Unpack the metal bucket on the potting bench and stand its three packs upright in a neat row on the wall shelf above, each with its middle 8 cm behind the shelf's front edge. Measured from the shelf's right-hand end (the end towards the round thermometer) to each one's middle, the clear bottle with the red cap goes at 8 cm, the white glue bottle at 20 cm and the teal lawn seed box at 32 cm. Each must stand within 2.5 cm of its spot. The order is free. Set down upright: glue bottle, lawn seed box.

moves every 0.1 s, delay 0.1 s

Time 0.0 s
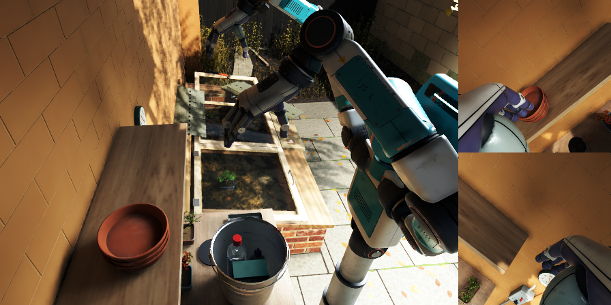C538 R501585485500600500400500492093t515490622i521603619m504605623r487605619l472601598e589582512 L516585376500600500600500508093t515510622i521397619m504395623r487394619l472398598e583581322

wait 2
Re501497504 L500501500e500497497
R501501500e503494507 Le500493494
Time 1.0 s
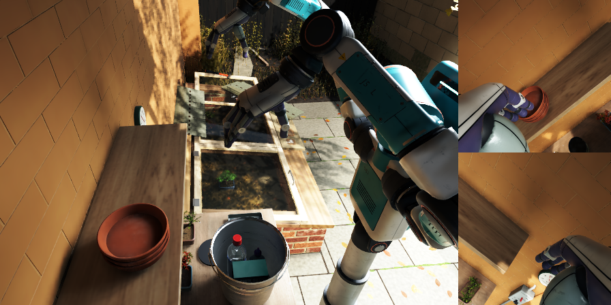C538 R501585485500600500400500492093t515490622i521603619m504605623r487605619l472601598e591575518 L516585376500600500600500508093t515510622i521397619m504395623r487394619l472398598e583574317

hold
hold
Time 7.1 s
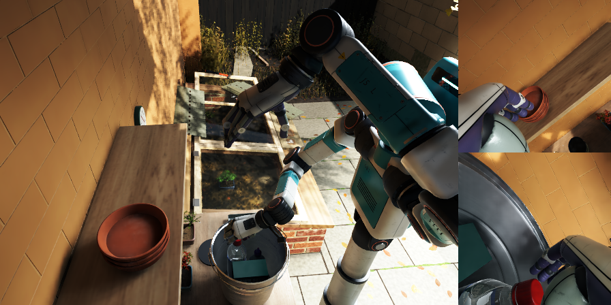C538 R510738422473592527407482467050t515516622i521581623m504580623r488582620l472583606e575704495 L516585376500600500600500508093t515510622i521397619m504395623r487394619l472398598e583574316

R500500499
hold
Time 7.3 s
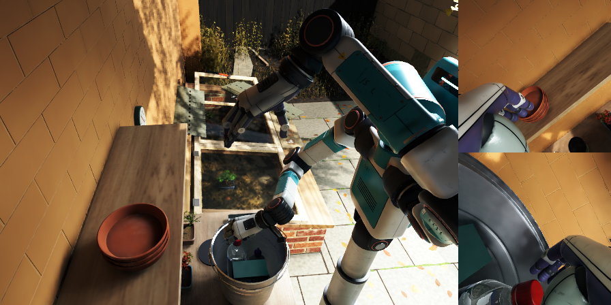C538 R510738422473592527407482467051t515515622i521581623m504581623r488582620l472583606e575704495 L516585376500600500600500508093t515510622i521397619m504395623r487394619l472398598e583574316

hold
R501499500
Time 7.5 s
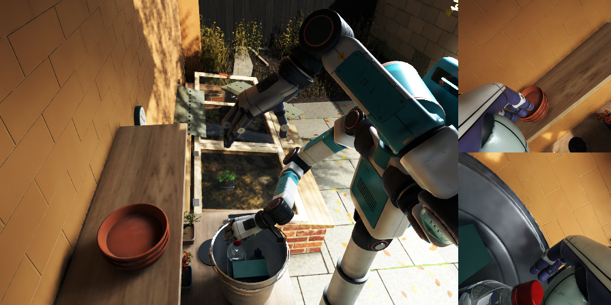C538 R509738422473592527407482467052t515515622i521581623m504581623r488582620l472583606e575704495 L516585376500600500600500508093t515510622i521397619m504395623r487394619l472398598e583574316

Rt500503500i500499500m500496500r500497500l500497501
R499501501t500506500i500495500m500493500r500493500l500493501
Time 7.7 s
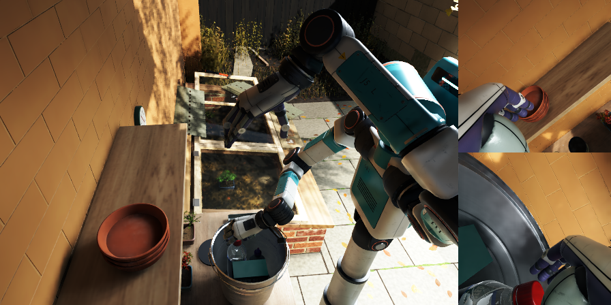C538 R510738422473592527407482467052t515515622i521581623m504581623r488582620l472583606e575704495 L516585376500600500600500508093t515510622i521397619m504395623r487394619l472398598e583574316

R499502501t500510500i500492500m500490500r500490500l500491501
Rt500509500i500491500m500489500r500489500l500490501
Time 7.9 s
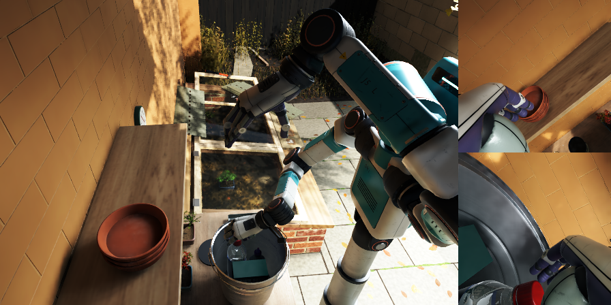C538 R509738422473592527407482467044t515518622i521578623m504576623r488577620l472578607e575704495 L516585376500600500600500508093t515510622i521397619m504395623r487394619l472398598e583574316

Rt500495500i500491500m500489500r500489500l500490501
Ri500492500m500495500r500494500l500492500
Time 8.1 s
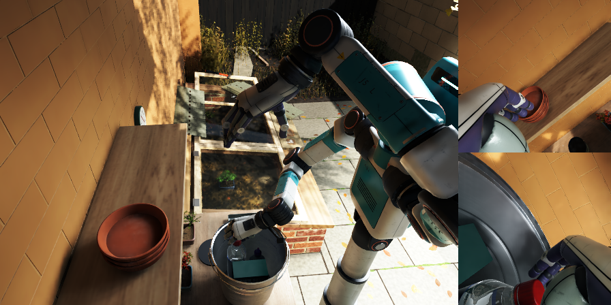C538 R509738422473592527407482467035t515522622i521574623m504571623r488572620l472573607e575704495 L516585376500600500600500508093t515510622i521397619m504395623r487394619l472398598e583574316

Ri500492500m500501500r500494500l500496500 L501499499
Rt500499500i500495500m500498500r500495500l501500500
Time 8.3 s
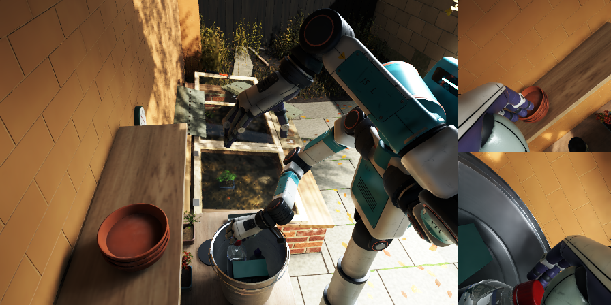C538 R509738422473592527407482467036t515516622i521568623m504566623r488566620l472566608e575704495 L516585376500600500600500508093t515510622i521397619m504395623r487394619l472398598e583574316

Rt501511498i500494498m500495498r500497500l500498500
Rt502522495i499490497m500492497r500497500l500495500
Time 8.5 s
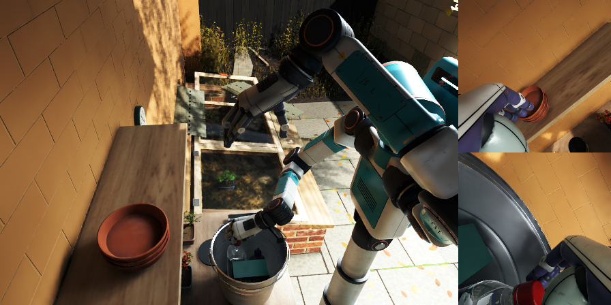C538 R509738422473592527407482467035t515516622i521565623m504566623r488562620l473567608e575704495 L516585376500600500600500508093t515510622i521397619m504395623r487394619l472398598e583574316

Rt502527492i499487496m500492497
Rt501519495i499489497m500493498
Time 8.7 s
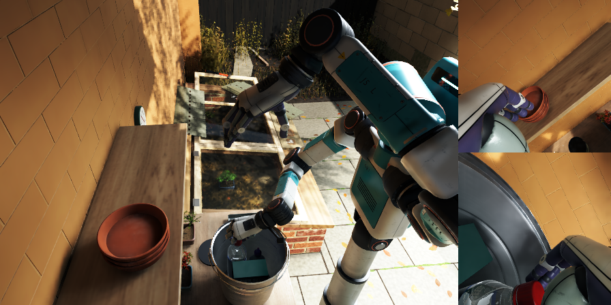C538 R509738422473592527407482467029t516520621i521564622m504564623r488562620l472564608e575704495 L516585376500600500600500508093t515510622i521397619m504395623r487394619l472398598e583574316

Rt502521494i500486496m501490497r500497500l500497500
Ri500485497m501489497 L501500500
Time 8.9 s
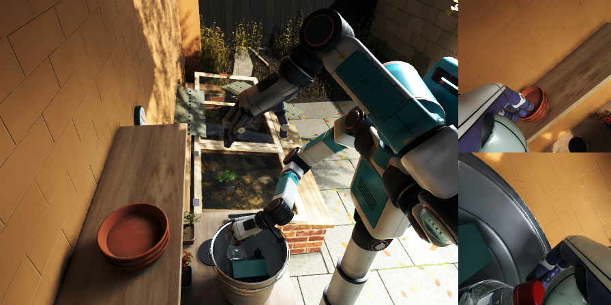C538 R509738422473592527407482467028t515522621i521564622m504565623r488560620l472562608e575704495 L516585376500600500600500508093t515510622i521397619m504395623r487394619l472398598e583574316

Rt502522493i499484496m501488496r500496500l500497500
Rt502523493
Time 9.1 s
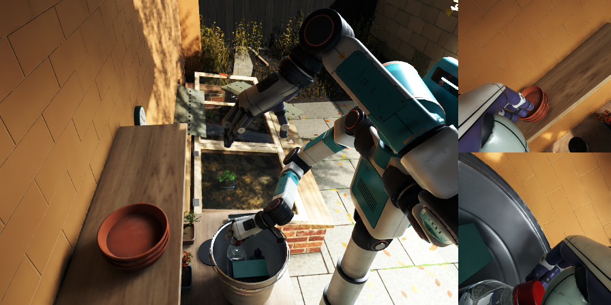C538 R509738422473592527407482467027t515521621i522563623m504564623r488558620l472560608e575704495 L516585376500600500600500508093t515510622i521397619m504395623r487394619l472398598e583574316

R501498500t502525493i499484496 Lt500498500i500501501m500502500r500502500l500501501
R502490499t502526492 Lt500495500i500504501m500505500r500505500l500503502
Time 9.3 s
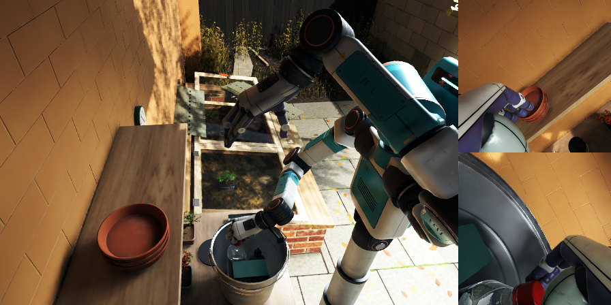C538 R509738422473592527407482467027t515521621i521563623m504564623r488557620l472559608e575704495 L516585376500600500600500508093t515510622i521397619m504395623r487394619l472398598e583574316

R503479499 Lt500488502i500506502m500503501
R503466498t502528491 Lt500499500i500501500m500501500r500501500l500501500
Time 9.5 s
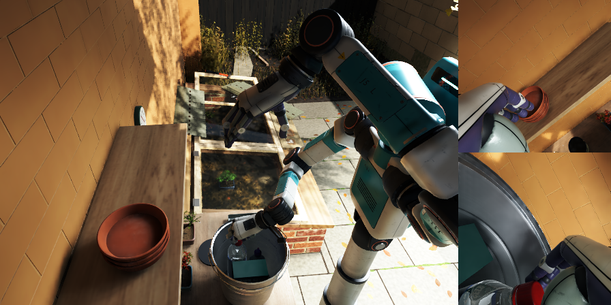C538 R510737422473593527407483467027t516520622i522562623m504563623r488556620l472558608e575704495 L516585376500600500600500508093t515508622i521398620m504397623r488397620l472400599e583574316

R503457498 Lt500499500r500501500l500501500
R502450499e481490496 Lt500485500i500505501m500505500
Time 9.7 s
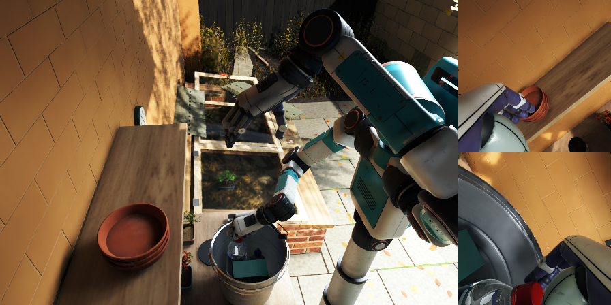C538 R510731422473593527407482467027t516520622i522561623m504562623r488556620l472558608e574703495 L516585376500600500600500508087t515502623i521401621m504398623r488399619l472401600e583574316

R501446500e477487494 Lt500501499i500499500m500501500r500501500
R500444500e476487490 Lt500497500i500501500m500502500
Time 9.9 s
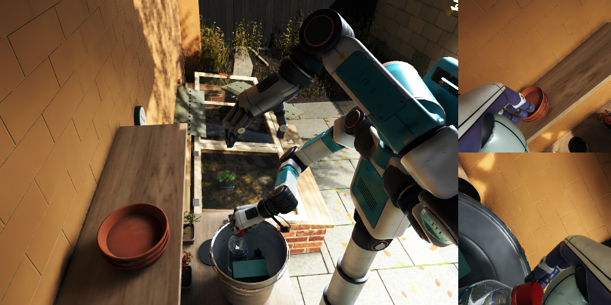C538 R511717422473592527407482467027t516520622i522561623m504562623r488556620l472558608e568700493 L516585376500600500600500508080t515497623i521402621m504401623r488400620l472402600e583573316

R500443499e474487487 Lt500509499i500498500m500499500l501502501
R501443499e472485484
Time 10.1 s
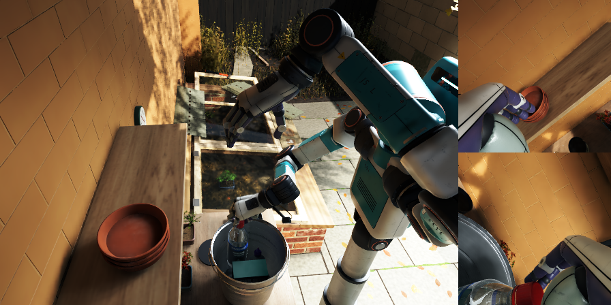C538 R511708422473593526407482467027t516520622i522561623m504562623r488556620l472558608e565698492 L516585376500600500600500508084t515499623i521401620m504400623r488400620l472402600e583573316

R501445500e472483483
R501453499e469474491
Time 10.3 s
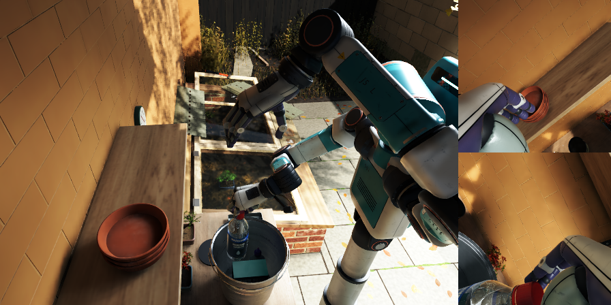C538 R511696422473592526407482467027t516520622i522561623m504562623r488556620l472558608e559695489 L516585376500600500600500508087t515503622i521401620m504400623r488400620l472403601e583573316

R500461498e460448510 Lt500501500
R500465500e460431521
